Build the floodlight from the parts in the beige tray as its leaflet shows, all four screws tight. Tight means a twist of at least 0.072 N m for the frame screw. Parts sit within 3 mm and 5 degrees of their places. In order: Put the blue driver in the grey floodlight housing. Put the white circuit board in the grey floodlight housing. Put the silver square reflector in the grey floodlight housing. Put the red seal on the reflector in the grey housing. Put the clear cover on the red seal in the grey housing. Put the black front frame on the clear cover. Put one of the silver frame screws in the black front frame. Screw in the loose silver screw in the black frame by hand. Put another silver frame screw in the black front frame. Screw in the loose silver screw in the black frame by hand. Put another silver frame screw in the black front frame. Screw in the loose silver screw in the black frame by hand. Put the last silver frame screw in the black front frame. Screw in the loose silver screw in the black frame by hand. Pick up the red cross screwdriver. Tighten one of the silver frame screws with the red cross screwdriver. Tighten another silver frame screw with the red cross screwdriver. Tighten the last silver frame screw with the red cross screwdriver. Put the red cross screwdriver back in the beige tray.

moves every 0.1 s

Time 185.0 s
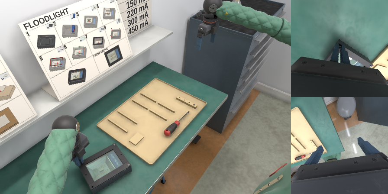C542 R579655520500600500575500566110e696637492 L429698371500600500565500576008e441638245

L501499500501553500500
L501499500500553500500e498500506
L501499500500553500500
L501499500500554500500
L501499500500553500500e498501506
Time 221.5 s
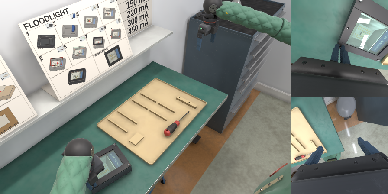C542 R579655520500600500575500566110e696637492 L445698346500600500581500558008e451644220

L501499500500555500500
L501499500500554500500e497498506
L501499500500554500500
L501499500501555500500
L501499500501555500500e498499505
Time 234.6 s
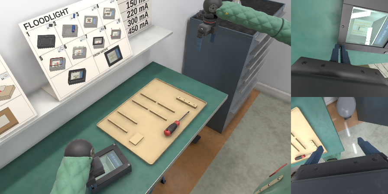C542 R579655520500600500575500566110e696638492 L445699346501600500592499538008e451645220

L501498500500554501500
L501498500500553501500
L501498500500554500500e497498506
L501498500500553500500
L501498500500554500500
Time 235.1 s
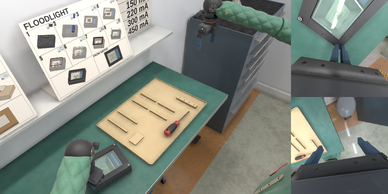C542 R579655520500600500575500566110e696637492 L445699346500600500581500441008e451645220

L501498500500554500500e498497504
L501498500500553500500
L502498500500554500500
L502498500500553500500e498497503
L502498500500553500500
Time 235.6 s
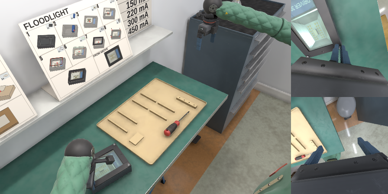C542 R578655520500600500575500566110e696637492 L445699346500600500492500400008e451645220

L502498500500554500500
L502498500500553499500
L502498499500554499500e498496504
L501498499500553500500
L501498499500553500500
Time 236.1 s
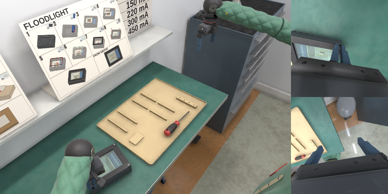C542 R579655520500600500575500566110e696637492 L445699346500600500411500455008e451645220

L501498500500543500505
L501498500500521500500
hold
hold
L501499499500490500500
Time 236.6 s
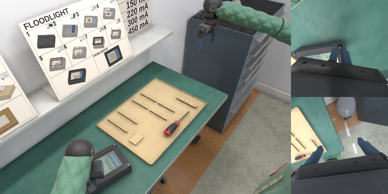C542 R579655520500600500575500566110e696637492 L445699346500600500402500480013e450646220

L501499499500469500500e498495505
L501498499500452500500
L501498500500447500500
L501499500500446500500e498496504
L501499500500447500500
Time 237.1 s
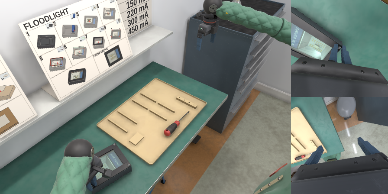C542 R579655520500600500575500566110e696637492 L445699346500600500455500411013e451645220

L501498500500446501500
L501498499500447500500e498496504
L501498499500446500500
L501498500500447500500
L501499500500448500500
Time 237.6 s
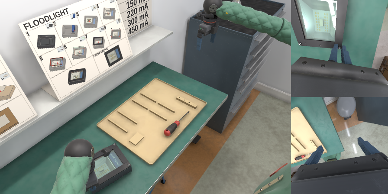C542 R579655520500600500575500566110e696637492 L445699346500600500553500415013e451645220

L501499500500447500500e498495505
L501498499500446500500
L501497499500446500500
L501499500500447500500e497497507
L501499500500446500500
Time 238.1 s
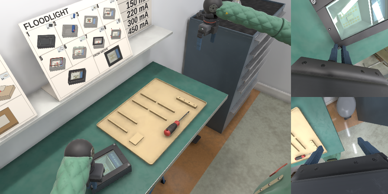C542 R579655520500600500575500566110e696637492 L445699346500600500600500501013e451645220

L501498500500446500500e498494505
L501499499500447500500
L501498499500447500500
L501499499500447500500
L501499500500446500500e497495507
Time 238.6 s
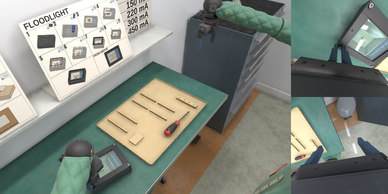C542 R579655520500600500575500566110e696637492 L445699346500600500551500586013e451645219

L501498500500448500500
L501498500500446500500
L501499499500447500500e498497505
L501498499500446500500
L501498500500448500500e498495504
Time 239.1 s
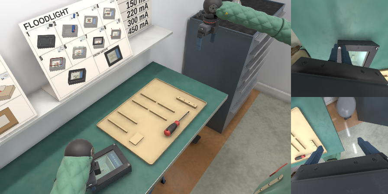C542 R579655520500600500575500566110e696637492 L445699346500600500454500589013e451644220

L501499500500447500500
L501498500500446500500
L501498499500449500494e498496505
L501498499500464501500
L501498499500486501500
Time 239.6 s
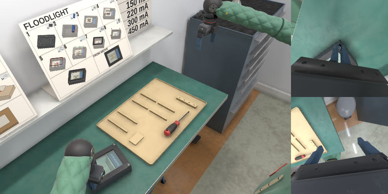C542 R579655520500600500575500566110e696637492 L445699346500600500403500526009e451643220

hold
hold
L501498500500501500497
hold
L501498500500500500500
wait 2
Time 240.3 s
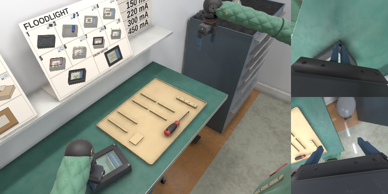C542 R579655520500600500575500566110e696637492 L445699346500600500403500526008e451643220

L501498499500523500500
L501498499500545500500e498497505
L501498499500553500500
L501498500500554500500
L501498500500553500500e497497506
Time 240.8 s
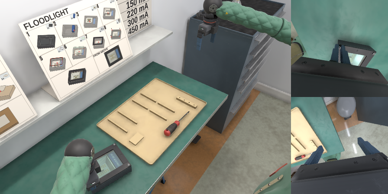C542 R579655520500600500575500566110e696637492 L445699346500600500455500590008e451644220

L501498500500554500500
L501498500500553500500
L501498500500553500500e498497504
L501498500500554500500
L501498500500553500500
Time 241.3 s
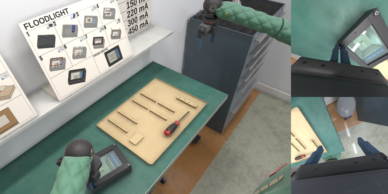C542 R579655520500600500575500566110e696638492 L445699346500600500553500585008e451644220

L501498500500553500500e497498505
L501498500500554500500
L501498500500554500500
L501498500500554500500e498496504
L501498500500553500500
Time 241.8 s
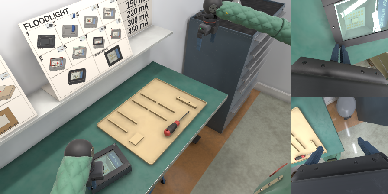C542 R579655520500600500575500566110e696637492 L445699346500600500600500500008e451644220

L501498500500554500500
L501498500500554500500
L501498500501553500500e498498504
L501498500501553500500
L501498500500553500500
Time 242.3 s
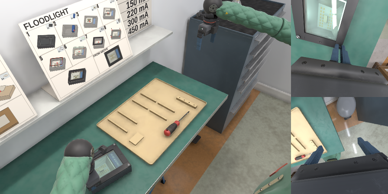C542 R579655520500600500575500566110e696637492 L445699346500600500552500415008e451645220

L501498500500555500500e497497506
L501498500501554500500
L501498500501554500500
L501498500500553500500e498497504
L501498500500553501500
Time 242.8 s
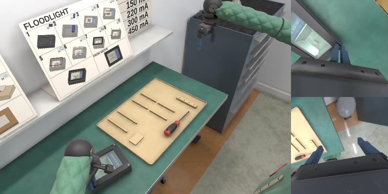C542 R579655520500600500575500566110e696637492 L445699346500600500453500412008e451645220

L501498500501553500500
L501498500500552500500e497498505
L501498499500554500500
L501498500500544500505
L501498500500521500500
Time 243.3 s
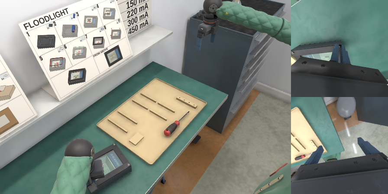C542 R579655520500600500575500566110e696637492 L445699346500600499402500480013e450646220

L501498500501506500500
hold
L501499499500489500500
L501499499500468500500e498495506
L501499499500452500500
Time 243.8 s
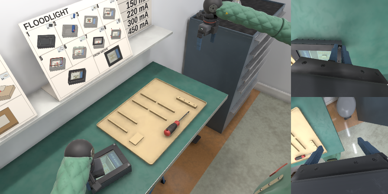C542 R579655520500600500575500566110e696637492 L445699346500600500412500453013e451646220

L501498500500446500500
L502499500500447500500e497496507
L501498500500447500500
L501498499500446500500
L501499499500446500500e498496506
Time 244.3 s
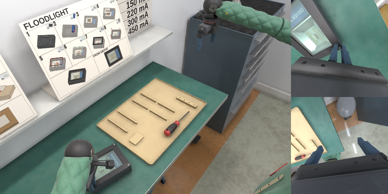C542 R579655520500600500575500566110e696637492 L445699346500600500495500400013e451646219

L501498500500446500500
L501498500500447500500
L501499499499447500500e497496507
L501498499500446500500
L501498500500447500500
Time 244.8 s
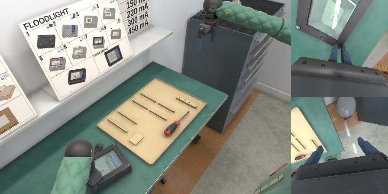C542 R579655520500600500575500566110e696637492 L445699346500600500582500443013e451645219

L501499500500447500500e497496507
L501498500500446500500
L501498499500446500500e498496506
L501499499500446500500
L501498500500447500500e498494505
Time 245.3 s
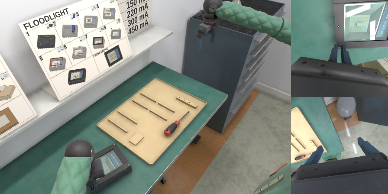C542 R579655520500600500575500566110e696637492 L445699346500600500591500541013e451645220

L501498500500446500500
L501498500500447500500
L501499499500447500500
L501499499500446500500e498496505
L501498499500446500500
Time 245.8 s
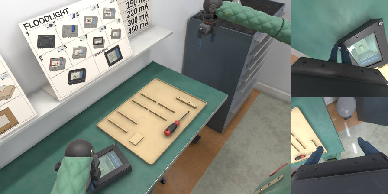C542 R579655520500600500575500566110e696637492 L445699346500600500512500599013e451644220

L501498500500446500500
L501499500500447500500e498494505
L501499500500447500500
L501497499500447500500
L501498499500447500500
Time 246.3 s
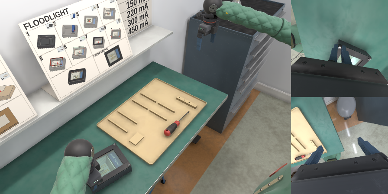C542 R579655520500600500575500566110e696637492 L445699346500600500422500563013e451644220

L501499499500448500494e498495505
L501499500500465500500
L501498500500487501500
hold
L501499499500500500500
L501499499500500500497
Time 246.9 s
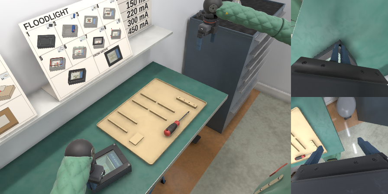C542 R579655520500600500575500566110e696637492 L445699346500600500403500525008e451643220

hold
hold
L501499500500523500500
L501499500500546500500
L501499500500553500500e497498506
L501499499500553500500
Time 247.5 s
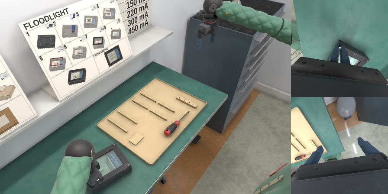C542 R579655520500600500575500566110e696637492 L445699346500600500430500572008e451644220

L501499499500554500500
L501499499500554500500e498497506
L501499500500553500500
L501499500500553500500
L501499500500554500500e497497507
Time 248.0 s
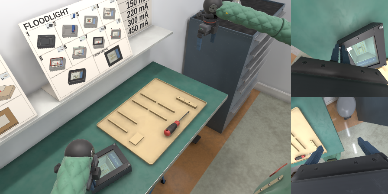C542 R579655520500600500575500566110e696637492 L445699346500600500524500597008e451645220

L501499500500554500500
L501499500500553500500
L501499500500553500500e498496504
L501499500500553500500
L501499500500554500500
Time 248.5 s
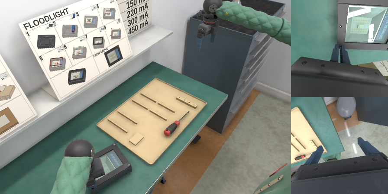C542 R579655520500600500575500566110e696638492 L445699346500600500596500529008e451644220

L501499500500553500500
L501499500500553500500e497497506
L501499500500554500500
L501499500501554500500
L501499500501554500500e498499505
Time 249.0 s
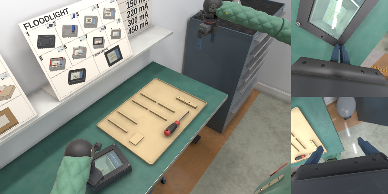C542 R579655520500600500575500566110e696637492 L445699346500600500575500434008e451645220

L501499500500553500500
L501499500500553500500
L501499500500553500500e498496504
L501499500500552500500
L501499500500554500500
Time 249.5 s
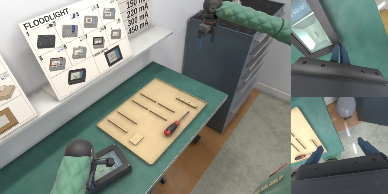C542 R579655520500600500575500566110e696638492 L445699346500600500483500402008e451645220

L501499500501554500500
L501499500501553500500e498498504
L501499499500553500500
L501499500500553500500
L501499500500544500500e497498506
